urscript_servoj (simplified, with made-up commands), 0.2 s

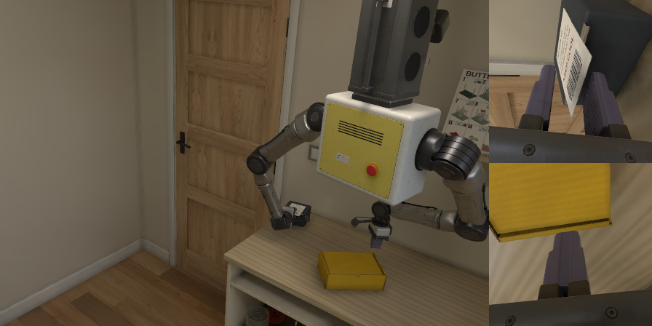R joints 42 8 -102 96 40 -80 -44, 265 61 147, 0 0 -100, 62 78 0, 0. L joints -10 52 -60 72 -75 -68 66, 265 525 84, 89 41 -21, -19 -9 -98, 30. Torso joints 761. Base. Camera -1137 -660 1076, 62 69 -38, 76 -65 6
right: servoj([0.7380, 0.1395, -1.7796, 1.6740, 0.7032, -1.4041, -0.7690])
right: rq_move(255)
left: servoj([-0.1756, 0.8991, -1.0388, 1.2502, -1.3038, -1.1900, 1.1554])
left: rq_move(175)
set_torso([0.761])
set_base([0.000, 0.000, 0.0000])

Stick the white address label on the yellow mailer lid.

right: rq_move(254)
left: rq_move(255)
